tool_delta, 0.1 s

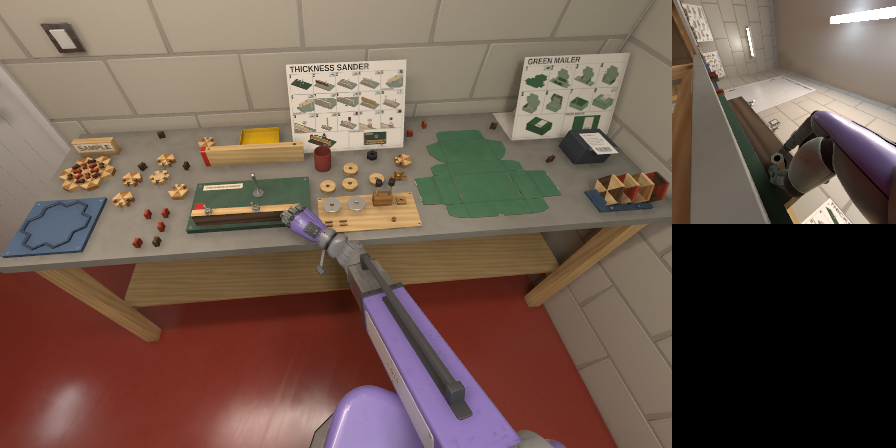R -147 736 581, -57 40 72, -61 -79 -5, 4, tips 17 32 122, 15 64 122, 6 36 87, -9 32 78, -18 33 70. Base. Camera 780, 0 80 61, 100 0 0

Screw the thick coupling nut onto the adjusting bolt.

R500501501499500499496t499504499i501496500m500499500r500499499l500500500 B500500500
